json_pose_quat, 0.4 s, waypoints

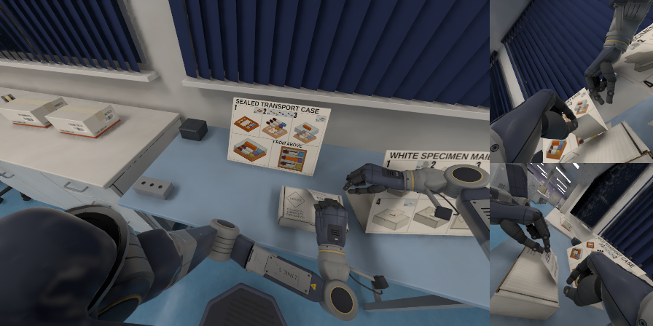R 520 -204 138, 6 42 -91, 13 90 42, 0, tips 15 37 124, 16 56 125, 6 43 74, -10 40 66, -21 39 59. L 439 -133 138, 87 13 -47, -46 -7 -88, 0, tips 15 -43 124, 16 -53 125, 7 -46 63, -10 -43 56, -22 -42 51. Base. Head 19 46. Camera 109 24 598, 65 23 -72, 33 -94 0
{"right": {"position": [0.520, -0.204, 0.138], "rotation": [0.016, 0.073, 0.974, 0.216], "gripper": 0.000, "thumb": [0.015, 0.037, 0.124], "index": [0.016, 0.056, 0.125], "middle": [0.006, 0.043, 0.074], "ring": [-0.010, 0.040, 0.066], "little": [-0.021, 0.039, 0.059]}, "left": {"position": [0.439, -0.133, 0.138], "rotation": [0.390, -0.649, 0.560, -0.338], "gripper": 0.000, "thumb": [0.015, -0.043, 0.124], "index": [0.016, -0.053, 0.125], "middle": [0.007, -0.046, 0.063], "ring": [-0.010, -0.043, 0.056], "little": [-0.022, -0.042, 0.051]}, "base": [0.000, 0.000, 0.000], "head": [0.334, 0.809]}

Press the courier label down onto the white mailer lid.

{"right": {"position": [0.513, -0.150, 0.119], "rotation": [0.017, 0.067, 0.974, 0.217], "thumb": [0.014, 0.037, 0.124], "little": [-0.021, 0.039, 0.060]}, "left": {"position": [0.425, -0.135, 0.109], "rotation": [0.389, -0.649, 0.561, -0.337], "thumb": [0.016, -0.055, 0.119], "index": [0.018, -0.040, 0.120], "middle": [0.006, -0.045, 0.063], "little": [-0.021, -0.042, 0.051]}}
